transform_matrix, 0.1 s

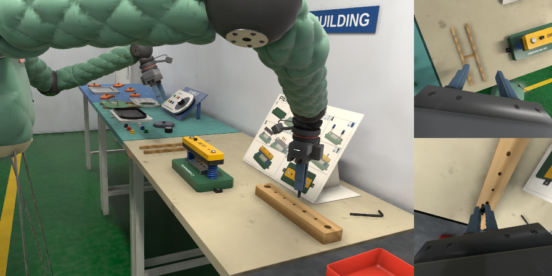R 772 -407 966, 0 0 -100, 87 50 0, 11. L 659 295 1082, 34 -22 -92, -55 -83 0, 60. Base. Camera 141 -1060 1315, 46 85 -26, 88 -46 4
right matrix: -0.498 0.867 0.004 0.772 0.867 0.498 -0.002 -0.407 -0.003 0.002 -1.000 0.966; gripper: 0.011
left matrix: 0.765 -0.550 0.335 0.659 -0.503 -0.835 -0.224 0.295 0.403 0.003 -0.915 1.082; gripper: 0.060
base: 0.000 0.000 0.000

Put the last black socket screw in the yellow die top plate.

right matrix: -0.643 0.766 0.003 0.762 0.766 0.643 -0.001 -0.363 -0.003 0.002 -1.000 0.979; gripper: 0.000
left matrix: 0.764 -0.550 0.336 0.660 -0.503 -0.835 -0.223 0.295 0.403 0.002 -0.915 1.082
